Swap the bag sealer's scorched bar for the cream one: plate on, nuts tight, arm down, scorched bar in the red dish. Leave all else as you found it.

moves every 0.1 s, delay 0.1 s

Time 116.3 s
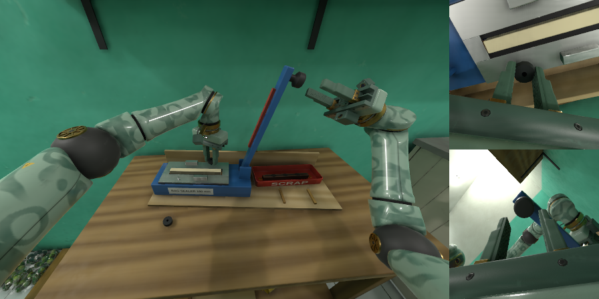C535 R552525345408464513490556582040e587588283 L487592357502600499415502552024e437543305 E501534

L500500499
L500501499
hold
hold
hold
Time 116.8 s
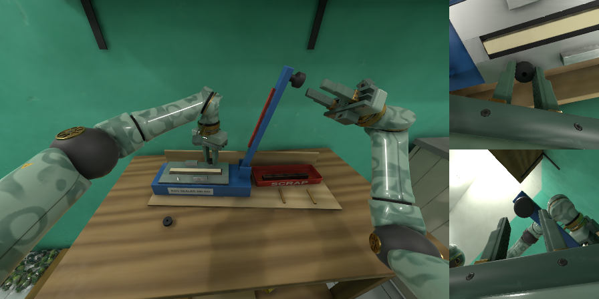C535 R552525345408464513490556582040e586588283 L487592357502600498415502552024e436543305 E501534

L500502499
L501504499500503500500
L501503499500522500500
L501501499500542500500
L500501499500552501500
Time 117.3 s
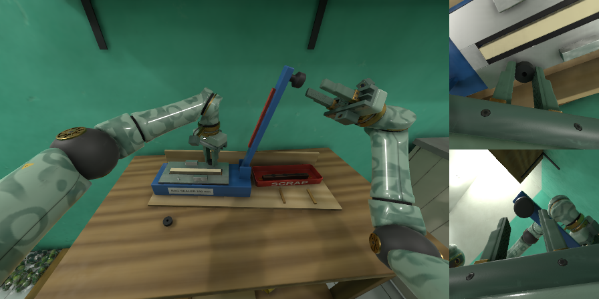C535 R552525345408464513490556582040e587588283 L487593357502600499435502576024e436543305 E501534

L500501499500554501500
L500501499500553501500
L500501500500554501500
L500501500500555501500
L500501500501554501500
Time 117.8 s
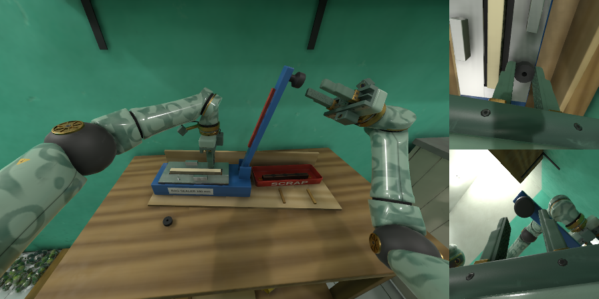C535 R552525345408464513490556582040e587588283 L487593357503600498520501598024e436540305 E501534

L500501500501554501500
L500501500501554501500
L501501501501554501500
L501501501501555501500
L501501501501554501500
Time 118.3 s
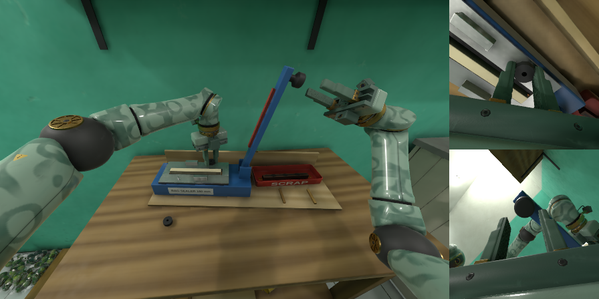C535 R552524345408464513490556582040e587588283 L487593357502600498597498526024e437537305 E501534

L501501501501554501500
L501501501501555501500
L502501501501554501500
L502501501501554501500
L502501501501554501500
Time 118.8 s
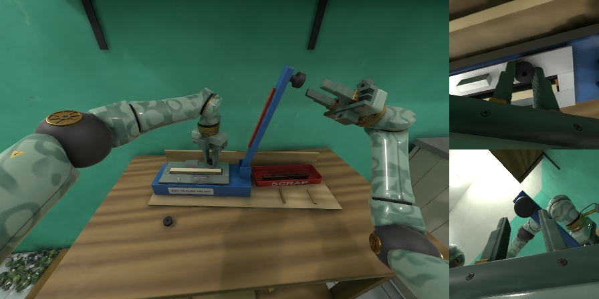C535 R552524345407464513490556582040e587588283 L487593357502600498574497433024e437535305 E501534

L502501501501554501500
L502501501501555501500
L503501500501555501500
L503501500501554501500
L503501500501554501500
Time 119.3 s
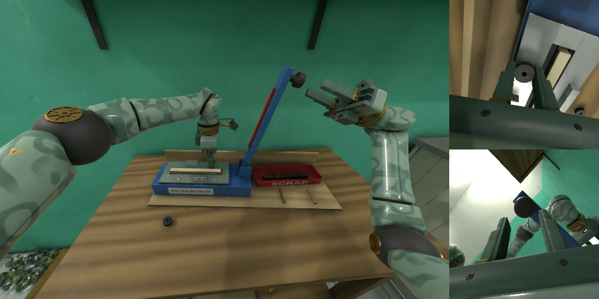C535 R552524345407464513490556582040e587588283 L487593357502600498493498400024e437534304 E501534

L503501500501555501500
L503501500501555500500
L503501499501555500500
L503501499501555501500
L503501499500551500500
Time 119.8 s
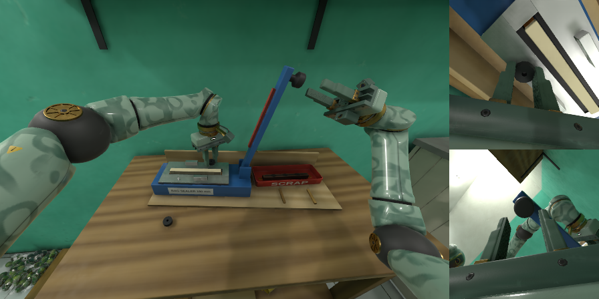C535 R552525345408464513490556582040e587588283 L487593357502600499407501462024e438532304 E501534

L503501499500532500500
hold
hold
hold
L502500499500478500511
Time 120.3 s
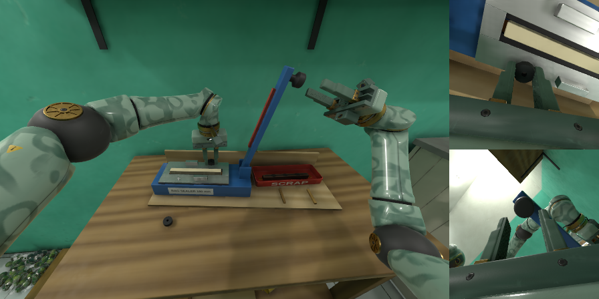C535 R552524345407464513490556582040e587588283 L487593357502600499401502489024e438532304 E501534

L502500499500456500500e499505500
L502500499500447499500
L500500500501447499500
L499499499501447499500
L500499499500447499500
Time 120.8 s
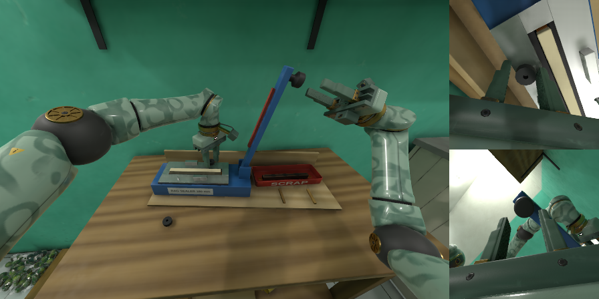C535 R552524345408464513490556582040e587588283 L488593357502600499440500420035e438534304 E501534

L500500499500446499500
L500500500500446499500
L500499500500446499500
L500499499500446500500
L500499499500447500500
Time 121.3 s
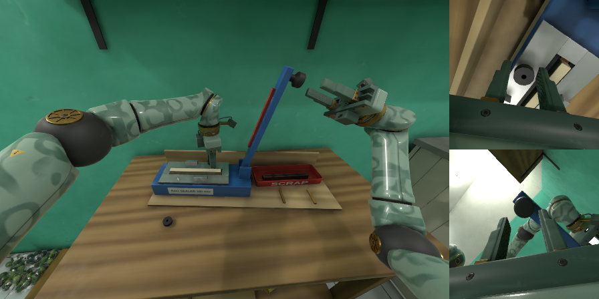C535 R552524345408464513490556582040e587588283 L488593357502600499546498411035e437535304 E501534

L500499500500447499500
L499500500500446499500
L499500499500447499500
L499499499500446500500
L500499499500446500500
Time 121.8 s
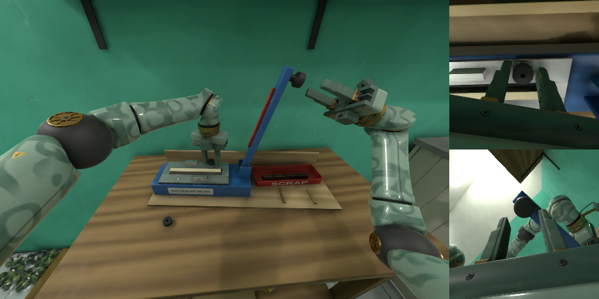C535 R552525345408464513490556582040e586588283 L487593357502600499598498480035e437536304 E501534

L500500499500447500500
L500500499500447499500
L500499500501446499500e498507501
L499499500500446500500
L500500499500447500500
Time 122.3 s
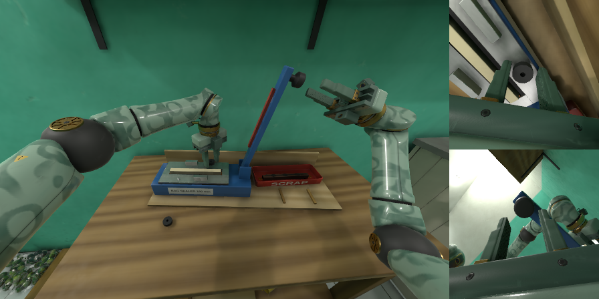C535 R552525345408464513490556582040e587588283 L487593357502600499561500579035e437539305 E501534

L500499499500447499500
L500499499500446499500
L500500499500447500500
L500500499500446500500
L500499499500447499500
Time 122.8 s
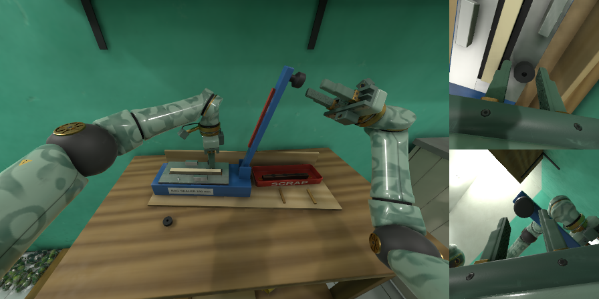C535 R552525345408464513490556582040e586588283 L487593357502600499466502594035e436541305 E501534

L499499499500447499500
L500500499500451500500
L500500500500468500500
L500499500
hold
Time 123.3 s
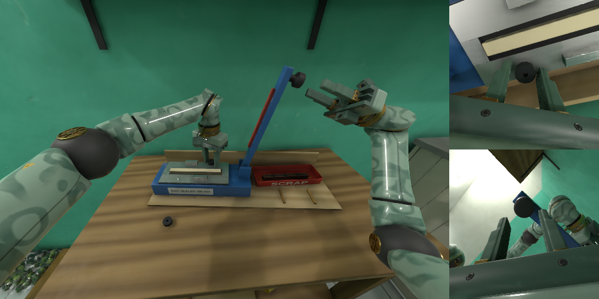C535 R552525345408464513490556582040e586588283 L487593357502600498414502552035e436543305 E501534

L500499499500500500500
hold
L500499499500504500465
L500499499500523500500
L499500500500542500500
L500500499500552500500
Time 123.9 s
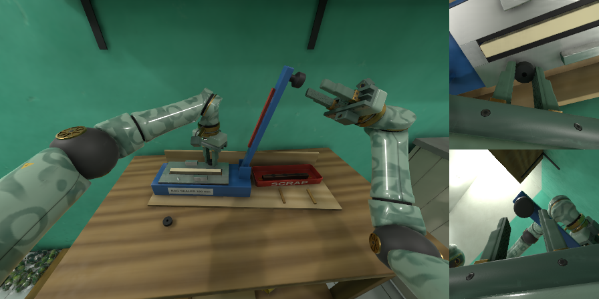C535 R552525345408464513490556582040e587588283 L487593357502600498428502570024e436542305 E501534

L500500499500554501500
L500499499500553501500
L500499500500553501500
L500499500501554501500
L500499500501553501500
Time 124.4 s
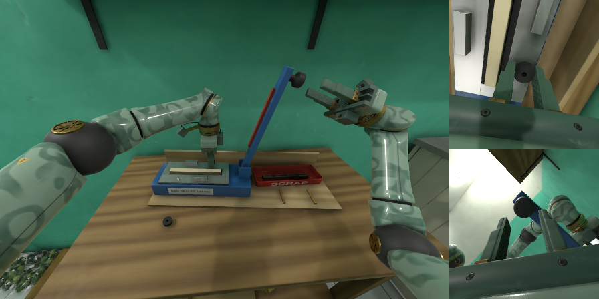C535 R552525345408464513490556582040e587588283 L487593357502600498520501598024e436539305 E501534

L500499500501554501500
L500499500501554501500
L500499501501554501500
L500499501501553501500
L501499501501553501500
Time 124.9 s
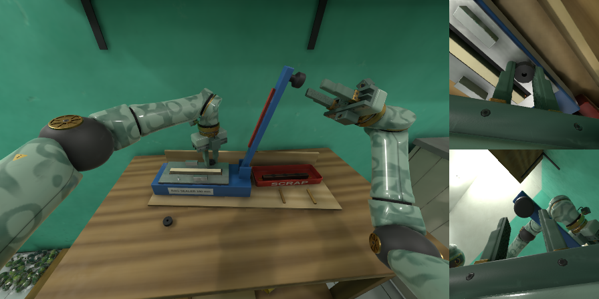C535 R552525345408464513490556582040e587588283 L487593357502600498590499544024e437537305 E501534

L501499501501553501500
L501499501501554501500
L501499501501554501500e501500500
L501499501501554501500
L501499501501554501500
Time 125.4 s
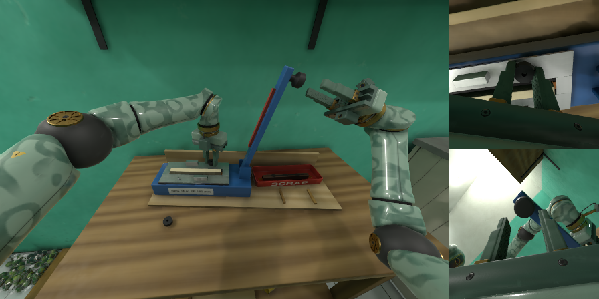C535 R552525345408464513490556582040e587588283 L487593357502600498586497449024e437536305 E501534

L502499501501553501500
L502499501501553501500
L502499500501554501500
L502499500501554501500
L502499500501554500500
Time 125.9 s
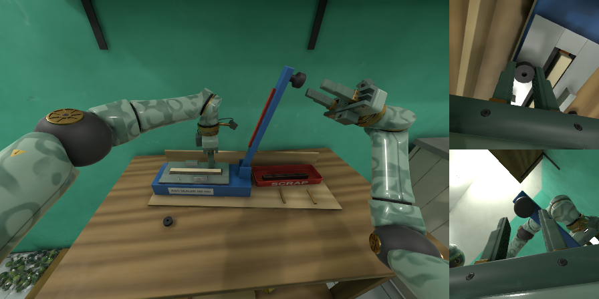C535 R552525345408464513490556582040e587588283 L487594357502600498502498400024e437535304 E501534

L502499500501553500500
L502499500501554500500
L502499500501554500500
L502499499501554500500
L502499499501549500500
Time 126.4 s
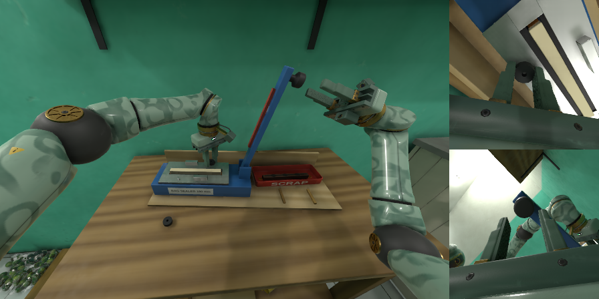C535 R552525345408464513490556582040e587588283 L487594357502600498411501454024e438533304 E501534

L502499499501530500500
L502499499501512500500
hold
hold
L502499499501477500511
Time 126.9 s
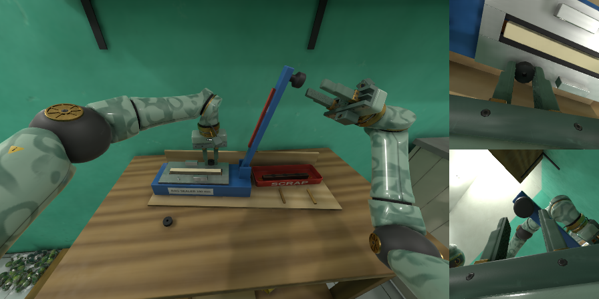C535 R552525345408464513490556582040e587588283 L487594357502600498401502490024e438533304 E501534

L502499499501455500500
L500499499501447499500
L499499500500446499500
L499499500500447499500
L501500499500446499500
